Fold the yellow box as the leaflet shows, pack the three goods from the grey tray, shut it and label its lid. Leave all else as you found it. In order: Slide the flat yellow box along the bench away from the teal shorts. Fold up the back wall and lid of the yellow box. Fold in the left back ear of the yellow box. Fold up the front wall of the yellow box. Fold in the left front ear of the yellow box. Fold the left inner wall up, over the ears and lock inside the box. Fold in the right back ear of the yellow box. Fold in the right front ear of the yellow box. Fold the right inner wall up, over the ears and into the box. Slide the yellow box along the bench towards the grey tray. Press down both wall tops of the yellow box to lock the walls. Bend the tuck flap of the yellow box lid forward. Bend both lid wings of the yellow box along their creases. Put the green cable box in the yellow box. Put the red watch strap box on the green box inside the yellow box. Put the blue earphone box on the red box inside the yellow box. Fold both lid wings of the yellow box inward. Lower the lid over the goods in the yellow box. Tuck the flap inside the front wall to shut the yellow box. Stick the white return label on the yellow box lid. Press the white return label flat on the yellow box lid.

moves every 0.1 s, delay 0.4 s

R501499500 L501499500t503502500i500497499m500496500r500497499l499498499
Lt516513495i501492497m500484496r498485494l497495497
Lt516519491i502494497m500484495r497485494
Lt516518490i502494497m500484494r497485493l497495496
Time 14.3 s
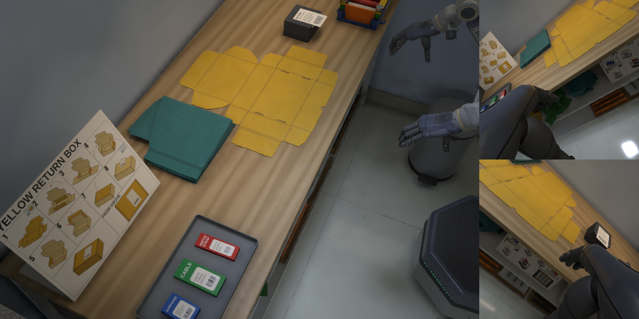C553 R645766562500600500406500535096t515488623i521606624m504606625r487607622l472604602e720773544 L632759461500600500594500465096t515512623i521394624m504394625r487393622l472396602e673750388

Lt516511491i502494497m500485493r498486491l498495496
Lt516507492m500485492r499486490
Lt516503494m501486492r499489492
Lt513500496i500494497m501489494l499496496
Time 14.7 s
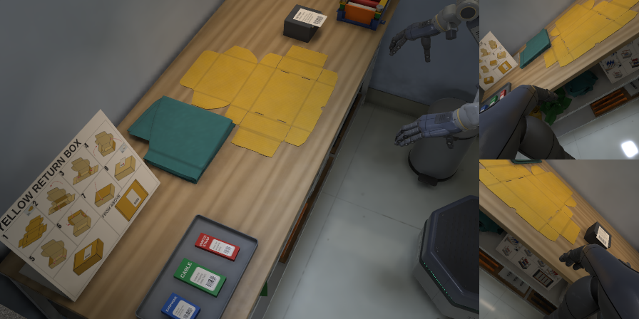C553 R645766562500600500406500535096t515488623i521606624m504606625r487607622l472604602e719773544 L632759461500600500594500465096t527522619i522389622m504381623r486381617l470392600e673750388

Lt511500496i500494496m500492495l499496496
Lt514500494i500494497m500494496
Lt515499493i501494496m500494495l499496496
Lt514499493i501494496
